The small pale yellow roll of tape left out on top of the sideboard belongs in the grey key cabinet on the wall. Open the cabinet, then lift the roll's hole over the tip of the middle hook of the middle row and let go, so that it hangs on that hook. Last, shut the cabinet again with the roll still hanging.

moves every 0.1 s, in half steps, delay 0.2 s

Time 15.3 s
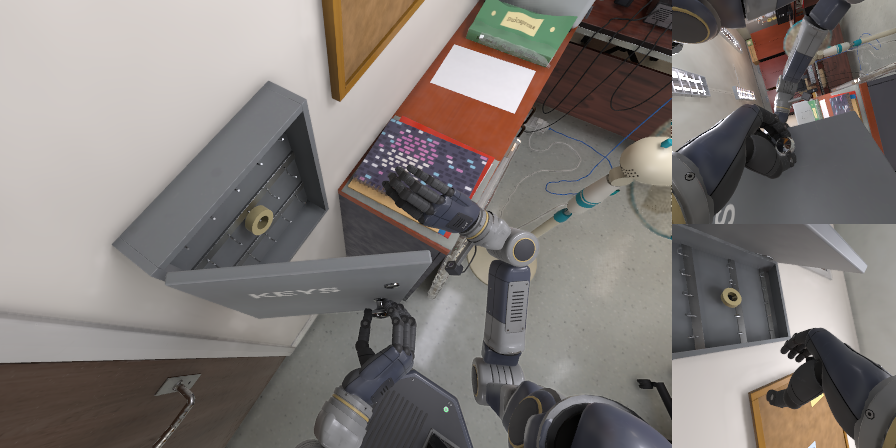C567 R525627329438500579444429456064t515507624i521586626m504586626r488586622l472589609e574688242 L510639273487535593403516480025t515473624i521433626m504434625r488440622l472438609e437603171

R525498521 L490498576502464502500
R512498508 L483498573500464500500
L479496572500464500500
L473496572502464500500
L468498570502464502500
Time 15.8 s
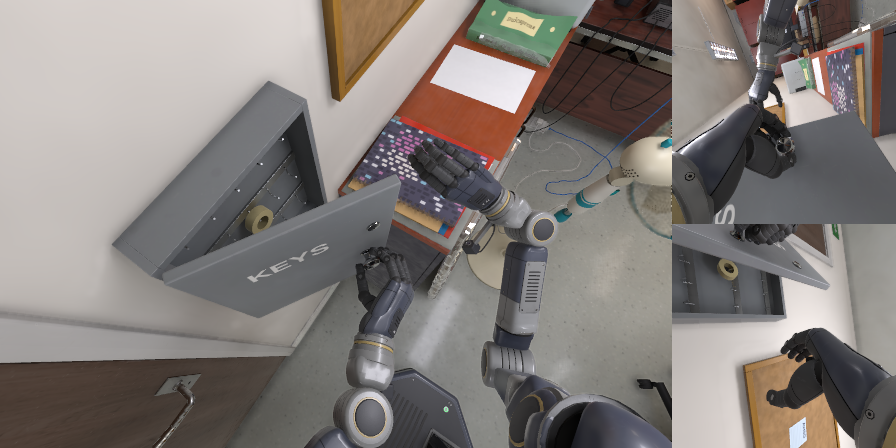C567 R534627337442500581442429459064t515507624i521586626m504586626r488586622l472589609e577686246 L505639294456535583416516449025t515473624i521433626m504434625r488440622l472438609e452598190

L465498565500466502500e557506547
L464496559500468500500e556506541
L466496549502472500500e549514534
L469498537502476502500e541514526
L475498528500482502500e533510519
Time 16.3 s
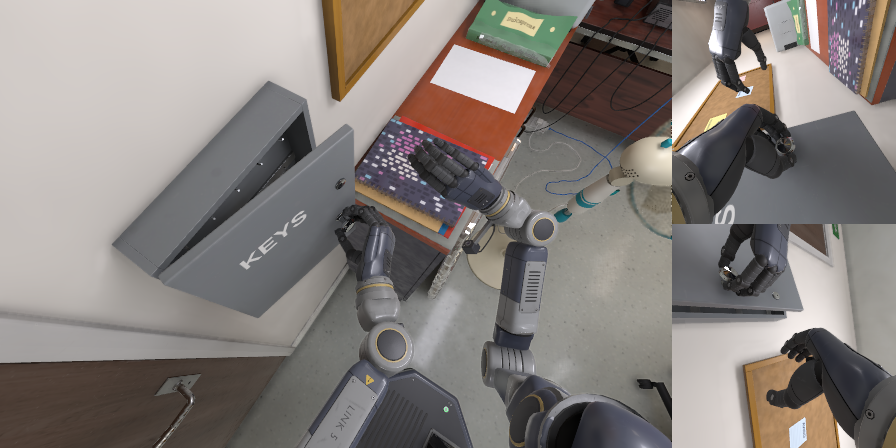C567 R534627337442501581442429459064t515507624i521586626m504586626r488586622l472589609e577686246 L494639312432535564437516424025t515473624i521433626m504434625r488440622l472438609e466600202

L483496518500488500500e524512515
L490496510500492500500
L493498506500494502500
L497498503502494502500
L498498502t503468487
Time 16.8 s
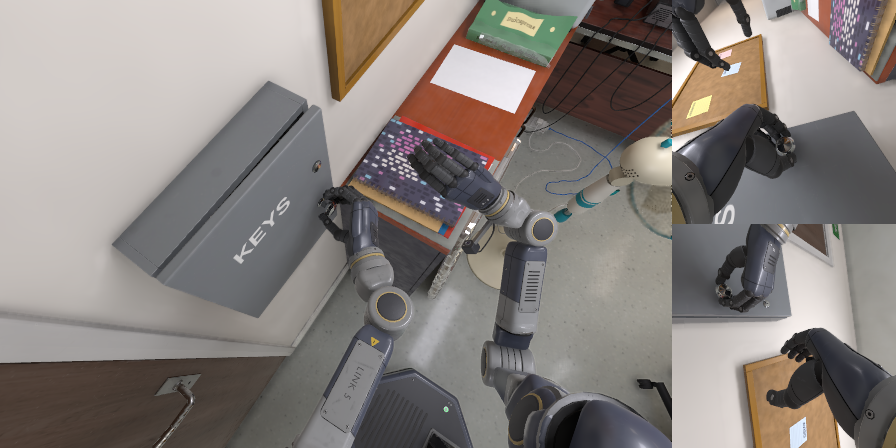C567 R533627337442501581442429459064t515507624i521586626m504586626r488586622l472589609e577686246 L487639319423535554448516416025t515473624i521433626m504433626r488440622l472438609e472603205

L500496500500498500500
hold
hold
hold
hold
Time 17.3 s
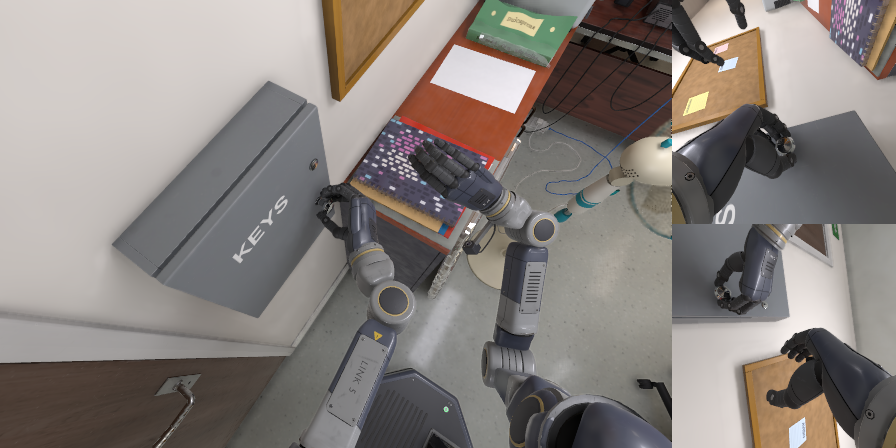C567 R534627337442500581442429459064t515507624i521586626m504586626r488586622l472589609e577686246 L487639319422535552451516415024t515473624i521433626m504434625r488440622l472438609e473604206

hold
hold
R500498498
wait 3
L502498498t501483495i499511497m501505498
Lt500499500i500501500m500501500
Lt500501500i500499500m500499500r500498500l500498500
L501498496t500502500i500497500m500497500r500497500l500497500
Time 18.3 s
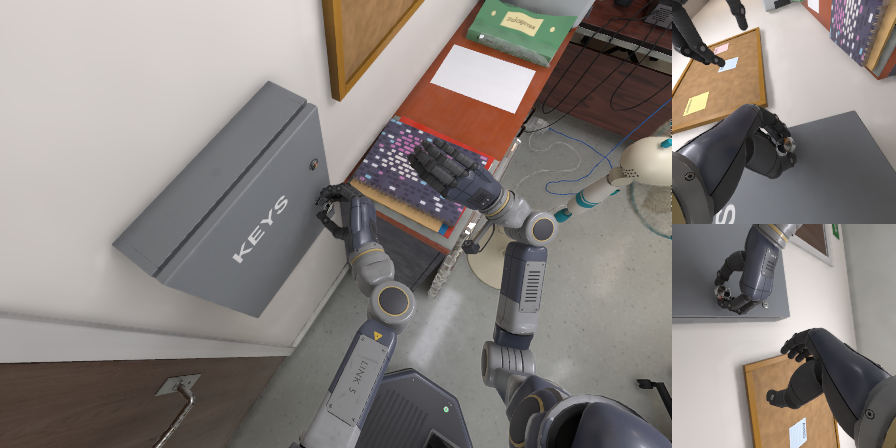C567 R533627337442501581442429459064t515507624i521586626m504586626r488586622l472589609e577686246 L487639319422535552450516415026t515475624i521433626m504433626r488440622l472438609e473604206

Lt500502500i500496500m500496500r500495500l500495500
Lt500507500i500492500m500492500r500489500l500489500
Lt500509500i500492500m500491500r500489500l500487500
L503498495t500506500m500494500r500489500l500489500
L508496490t500502500
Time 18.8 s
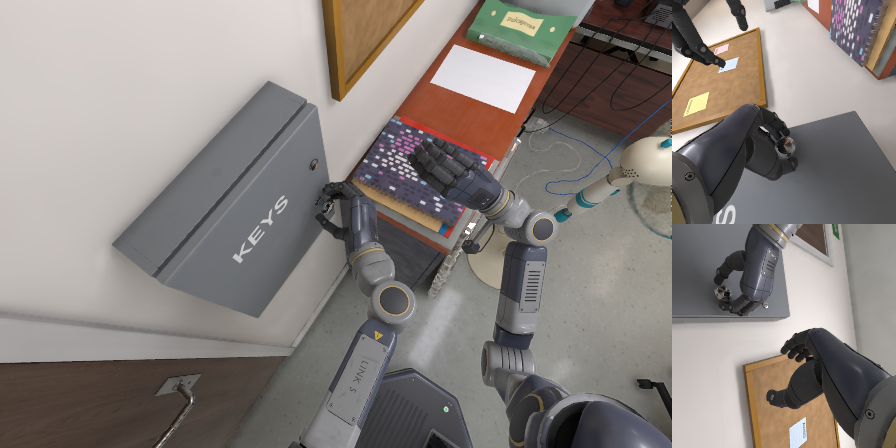C567 R533627337442501581442429459064t515507624i521586626m504586626r488586622l472589609e577686246 L487639319422534552450516415043t515482625i522424626m504425626r488428622l472426609e473604206

L517496482
L527490472t500499500i499500500
L537484461e501478496
L542476448
L541472444
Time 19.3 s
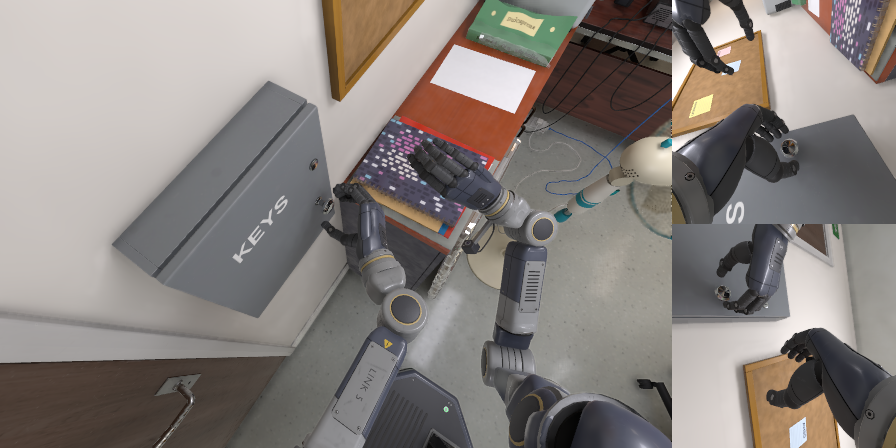C567 R533627337442500581442429459064t515507624i521586626m504586626r488586622l472589609e577686246 L493637314422534552450516415047t515484624i521422626m504422626r488422622l472420609e473601205

L529476455
R499498496 L516482472
L507492486
hold
hold
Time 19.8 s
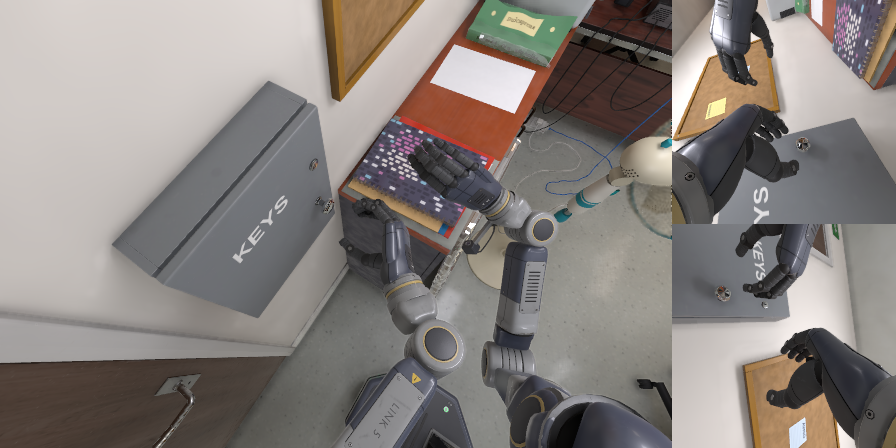C567 R533627337442500581442429459064t515507624i521586626m504586626r488586622l472589609e577686246 L500632305422534552450516415046t515484624i521422626m504422626r488422622l472420609e471596203

hold
hold
hold
L501498496
hold
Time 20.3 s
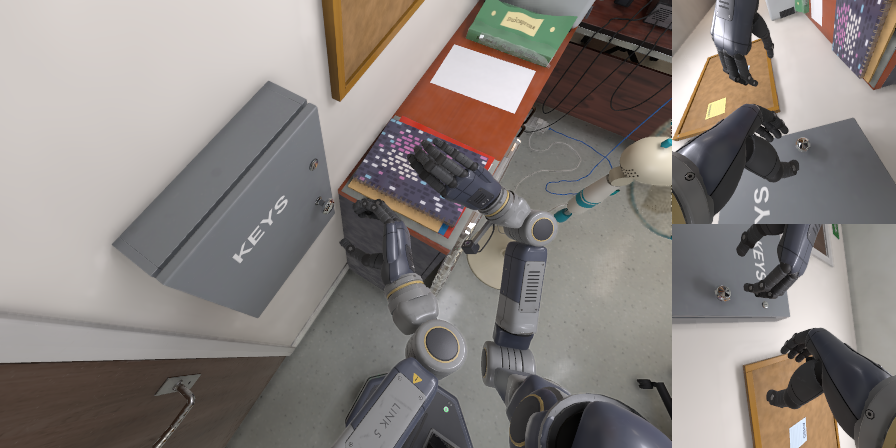C567 R533627337442500581442429459064t515507624i521586626m504586626r488586622l472589609e577686246 L500632305422534552450516415046t515484624i521422626m504422626r488422622l472420609e472596203

hold
hold
hold
hold
hold
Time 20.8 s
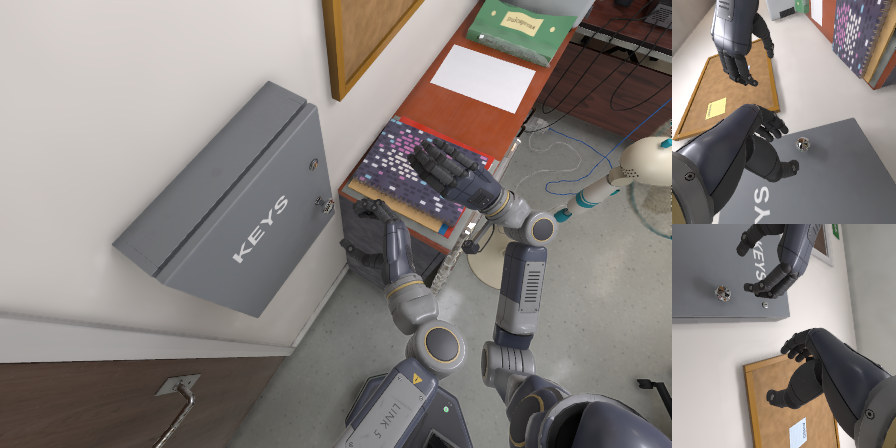C567 R533627337442501581442429459064t515507624i521586626m504586626r488586622l472589609e577686246 L500632305422534552450516415046t515484624i521422626m504422626r488422622l472420609e472596203

done
